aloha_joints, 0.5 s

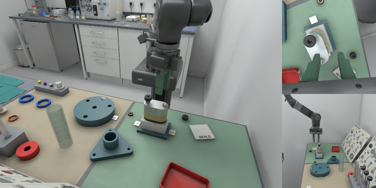R joints -24 29 95 -1 56 128, 486 117 1011, 0 -1 -100, -97 24 0, 32. Torso joints 500. Base. Camera 940 200 1279, -80 -27 -54, -34 94 2
[-0.419, 0.512, 1.659, -0.009, 0.975, 2.242, 0.29, 0.500, 0.000, 0.000, 0.000]

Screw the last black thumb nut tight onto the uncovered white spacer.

[-0.614, 0.546, 1.754, -0.006, 0.845, 2.044, 0.29, 0.500, 0.000, 0.000, 0.000]
